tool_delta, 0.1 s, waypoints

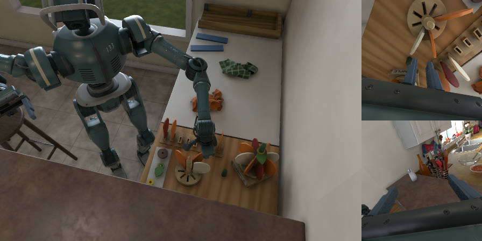R -486 601 409, 58 9 -81, -81 15 -56, 110. L 105 991 527, 9 100 2, -20 0 98, 20. Base. Camera 1967, 0 81 58, 100 0 0

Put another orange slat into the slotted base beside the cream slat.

R499500500 L473524500496490465500 B500500500
